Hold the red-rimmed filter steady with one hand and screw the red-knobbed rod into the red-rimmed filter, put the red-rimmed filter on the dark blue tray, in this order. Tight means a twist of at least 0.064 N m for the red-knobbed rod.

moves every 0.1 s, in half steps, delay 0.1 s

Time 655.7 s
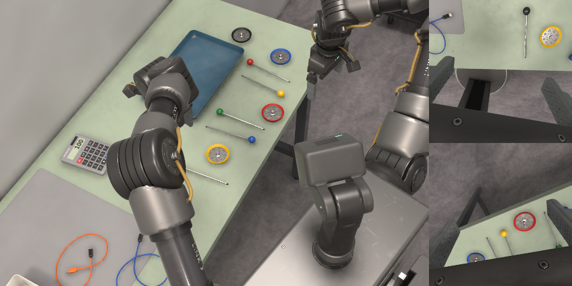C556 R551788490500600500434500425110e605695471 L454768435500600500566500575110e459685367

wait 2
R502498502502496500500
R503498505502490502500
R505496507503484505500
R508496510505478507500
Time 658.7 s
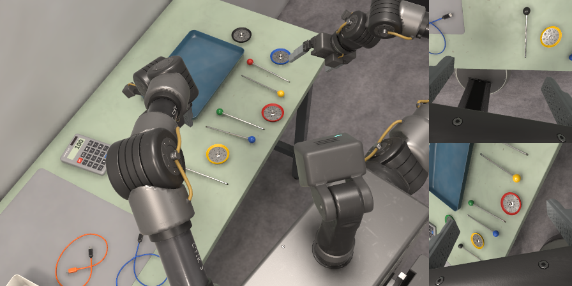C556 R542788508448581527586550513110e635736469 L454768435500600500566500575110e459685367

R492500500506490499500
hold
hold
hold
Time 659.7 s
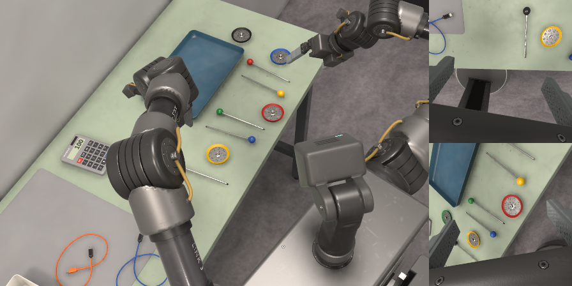C556 R540788509447581527585548521110e634738471 L454768435500600500566500575110e459685367

R474548552502486498500
R464562560505480495500e448562540 Le500500498
R455574564506476491500e433560544
R444578567511470488500e415552549
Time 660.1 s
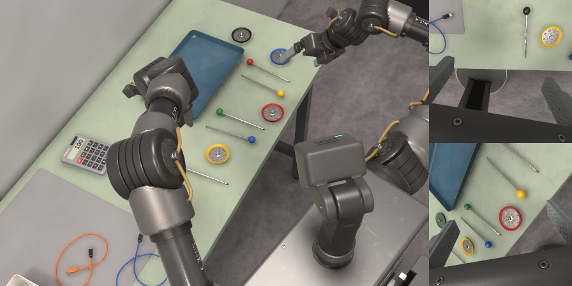C556 R536797518446581522583547529110e628748476 L454768435500600500566500575110e459685367

R436582566514464483500e403542548
R437574562517462479500e395524546
R440560558520460476500e392506542
R445544555522460474500e392496535
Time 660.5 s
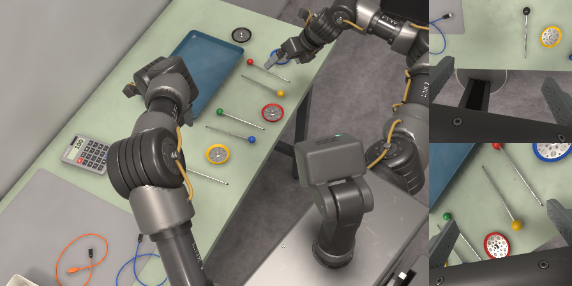C556 R524813531450585517578536552110e609756486 L454768436500600500566500575110e459685367

R453526555524462475500e397486528
R464510551524466475500e409476521
R473498547524472477500e425472514
R481492541518478482500e439478509
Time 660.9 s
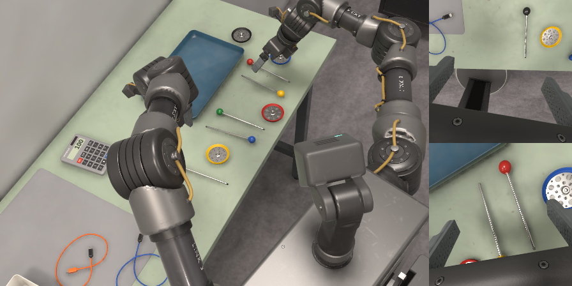C556 R515820542460590517565514575110e589754492 L454768435500600500566500575110e459685367

R488490528513486487500e458482505
R495492515508492493500
R499496506505498497500
hold
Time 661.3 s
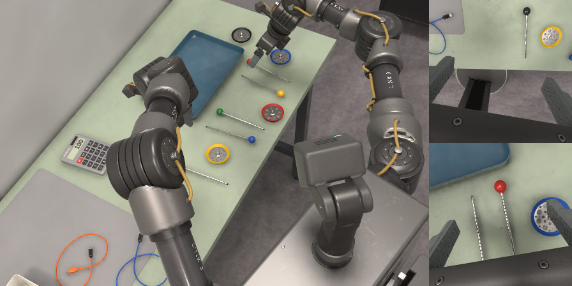C556 R512818548467592521557501582110e580750493 L454768435500600500566500575110e459685367

R500500498
hold
R500500500500500500460
R500504498500500500460
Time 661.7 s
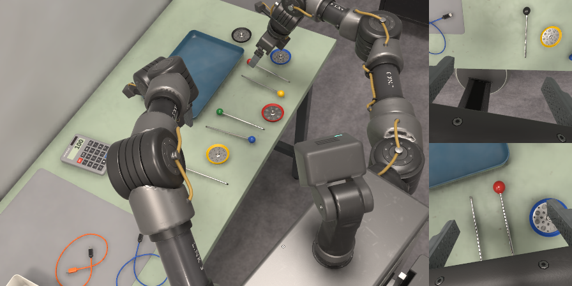C556 R512818548467592523556500583110e580750493 L454768435500600500566500575110e459685367

R503512497500500500460
R507526495500502500460
R510536494500502500460
R510544492498502500463
